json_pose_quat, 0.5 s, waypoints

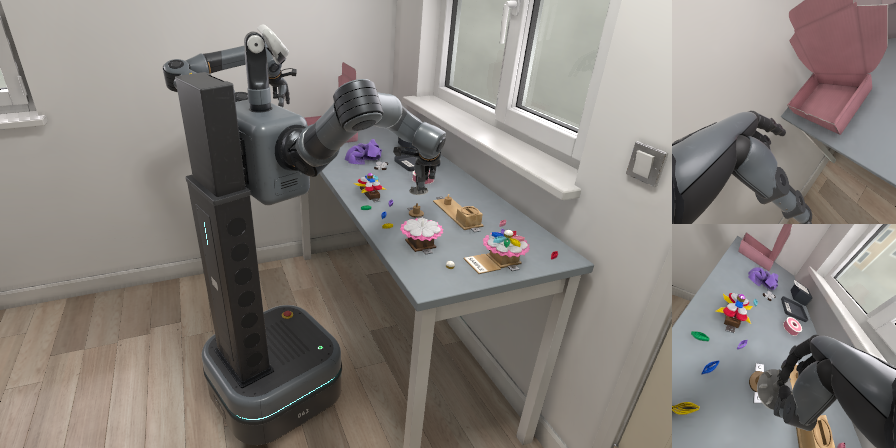R 426 -299 123, 0 0 -100, 74 67 0, 0, tips 17 35 108, 25 57 109, 6 44 68, -13 42 60. L 401 482 218, 0 0 -100, -64 -77 0, 71, tips 17 13 122, 29 -105 124, 6 -44 75, -13 -40 67. Base. Camera -577 -1231 757, 51 70 -49, 81 -59 -1
{"right": {"position": [0.426, -0.299, 0.123], "rotation": [0.002, 0.407, 0.914, -0.001], "gripper": 0.000, "thumb": [0.017, 0.035, 0.108], "index": [0.025, 0.057, 0.109], "middle": [0.006, 0.044, 0.068], "ring": [-0.013, 0.042, 0.060]}, "left": {"position": [0.401, 0.482, 0.218], "rotation": [0.001, 0.940, -0.340, 0.003], "gripper": 0.071, "thumb": [0.017, 0.013, 0.122], "index": [0.029, -0.105, 0.124], "middle": [0.006, -0.044, 0.075], "ring": [-0.013, -0.040, 0.067]}, "base": [0.000, 0.000, 0.000]}

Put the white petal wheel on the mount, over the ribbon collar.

{"right": {"position": [0.350, -0.390, 0.114], "rotation": [-0.002, 0.376, 0.927, 0.000], "thumb": [0.018, 0.039, 0.106], "index": [0.025, 0.053, 0.107], "middle": [0.006, 0.044, 0.066], "ring": [-0.013, 0.042, 0.058]}, "left": {"position": [0.400, 0.482, 0.219], "index": [0.029, -0.105, 0.123]}, "base": [0.000, 0.000, -0.001]}
